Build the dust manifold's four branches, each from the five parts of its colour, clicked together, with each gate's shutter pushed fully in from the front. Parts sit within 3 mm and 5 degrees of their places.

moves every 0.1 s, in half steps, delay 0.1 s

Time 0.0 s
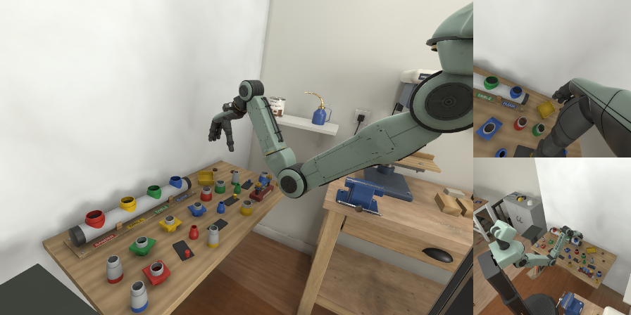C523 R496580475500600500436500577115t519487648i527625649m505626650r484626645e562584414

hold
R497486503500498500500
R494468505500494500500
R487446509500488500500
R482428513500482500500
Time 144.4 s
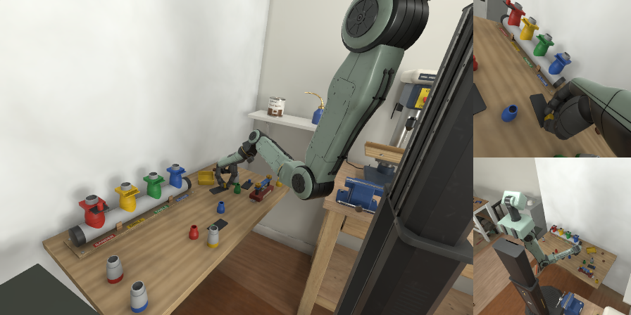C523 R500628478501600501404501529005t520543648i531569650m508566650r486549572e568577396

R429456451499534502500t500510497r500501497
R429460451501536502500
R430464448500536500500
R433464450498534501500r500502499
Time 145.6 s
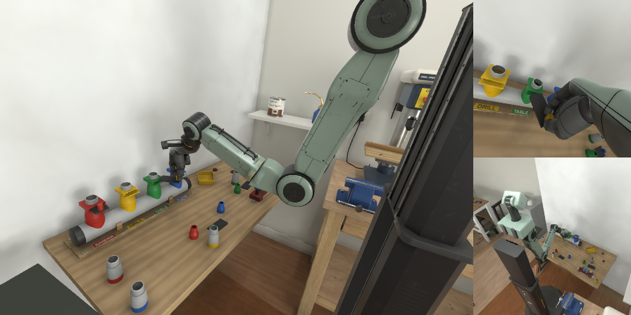C523 R455605442500600500456500590005t520543648i531569650m508566650r486552567e548575391

R436488422498534501500
R438494421500532500500
R448508427500528500500
R461520438498524499500
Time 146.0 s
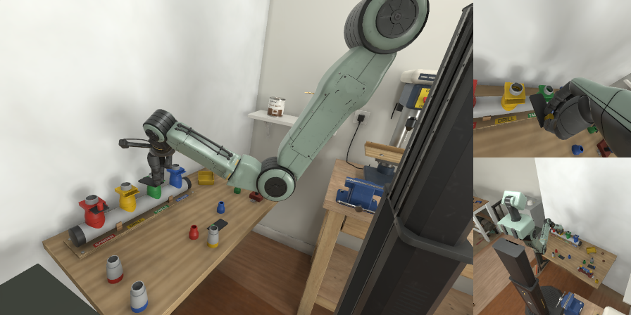C523 R441603425499600501480499598005t520543648i531569650m508566650r486552567e533569386

R475526459498516499500
R489526480498510501500
R498516494
R499504498
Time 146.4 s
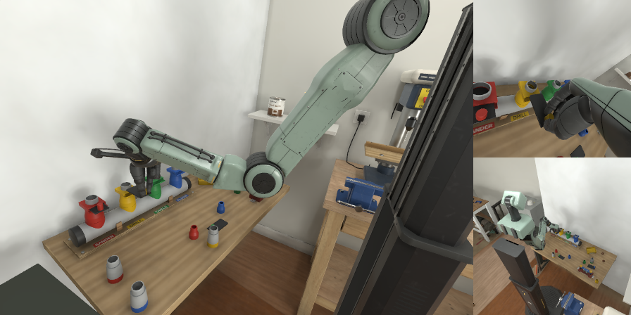C523 R436609417500600500491500600005t520543648i531569650m508566650r486552567e528567384

R500500500500500500500
hold
hold
R498508501501500496500
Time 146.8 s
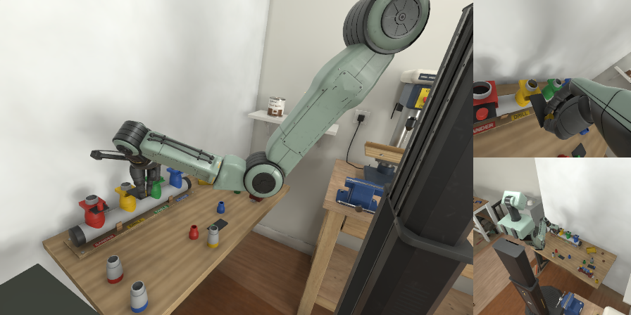C523 R436609417500600500492500600005t520543648i531569650m508566650r486552567e528567384

R498518499502502493500
R498522499501502496500
R499522498499500498500
R500512500
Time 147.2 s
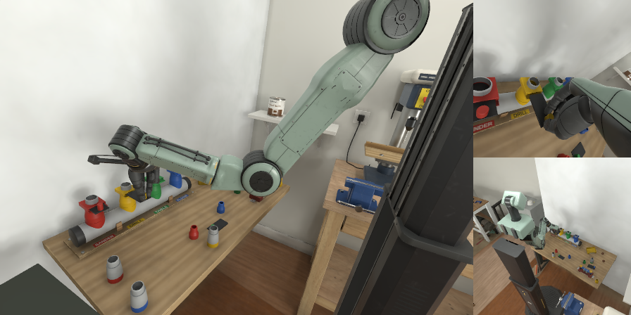C523 R436613417504600501493500600005t520543648i531569650m508566650r486552567e526566384

hold
hold
hold
R493502506
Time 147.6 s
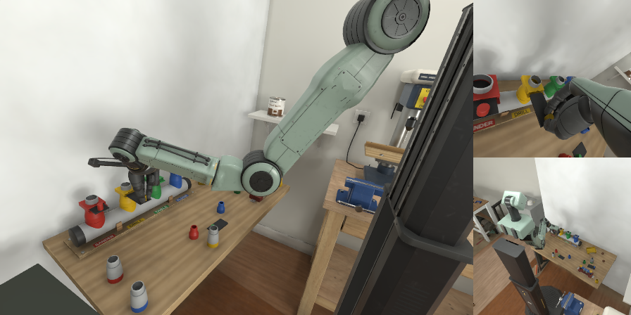C523 R436614417504600501492500600005t520543648i531569650m508566650r486552567e526566384

R488502509
R492500508
R497500503
hold
